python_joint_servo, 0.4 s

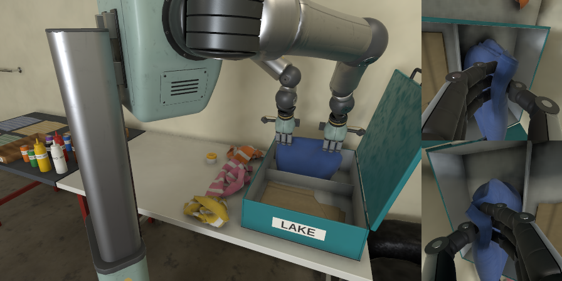R joints 86 5 -126 53 -34 8 -66, 735 -26 193, 34 24 -91, -74 -53 -41, 6, tips 0 -21 144, 23 -6 144, 0 2 147, -23 -2 145. L joints 90 8 -125 78 -63 -17 18, 628 121 195, 35 23 -91, 74 52 42, 8, tips 0 23 144, 23 1 146, 0 -3 147, -23 -1 146. Torso joints 922. Base. Camera -155 -583 648, 46 79 -41, 86 -51 -1
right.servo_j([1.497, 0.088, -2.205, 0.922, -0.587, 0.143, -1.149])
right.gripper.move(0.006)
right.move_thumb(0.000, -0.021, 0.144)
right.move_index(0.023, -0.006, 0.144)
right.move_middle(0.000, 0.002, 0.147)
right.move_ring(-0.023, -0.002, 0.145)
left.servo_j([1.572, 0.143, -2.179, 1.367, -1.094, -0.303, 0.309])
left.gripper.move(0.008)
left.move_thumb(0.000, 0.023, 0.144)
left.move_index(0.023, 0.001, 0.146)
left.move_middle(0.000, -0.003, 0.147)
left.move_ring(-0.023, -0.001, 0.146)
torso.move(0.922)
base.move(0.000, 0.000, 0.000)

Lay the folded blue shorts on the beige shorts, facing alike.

right.servo_j([1.504, 0.178, -2.210, 1.088, -0.587, 0.055, -1.136])
right.gripper.move(0.000)
right.move_thumb(0.000, -0.003, 0.135)
right.move_index(0.023, -0.012, 0.141)
right.move_middle(0.000, -0.012, 0.140)
right.move_ring(-0.023, -0.010, 0.141)
left.servo_j([1.529, 0.117, -2.162, 1.414, -1.113, -0.339, 0.383])
left.gripper.move(0.000)
left.move_thumb(0.000, 0.001, 0.135)
left.move_index(0.023, 0.010, 0.141)
left.move_middle(0.000, 0.011, 0.140)
left.move_ring(-0.023, 0.007, 0.141)
